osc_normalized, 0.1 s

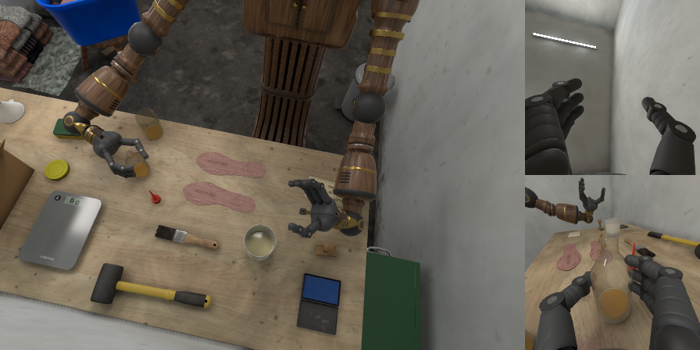R 566 -409 71, 34 93 -14, 94 -34 2, 48, tips 0 -34 144, 23 26 146, 0 31 146, -23 31 146. L 656 92 238, 15 -75 64, 98 3 -19, 88, tips 0 54 145, 23 -52 146, 0 -51 147, -23 -52 147. Camera 915 27 936, -42 -4 -91, -20 98 4

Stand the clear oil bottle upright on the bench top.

[0.001, 0.001, -0.015, 0.008, 0.002, -0.002, 0.48, 0.000, 0.000, 0.000, 0.000, 0.000, 0.000, 0.000, 0.000, 0.000, 0.000, 0.000, 0.000, 0.003, -0.005, -0.001, 0.000, 0.000, 0.000, -0.40, 0.000, 0.000, 0.000, 0.000, 0.000, 0.000, 0.000, 0.000, 0.000, 0.000, 0.000, 0.000]
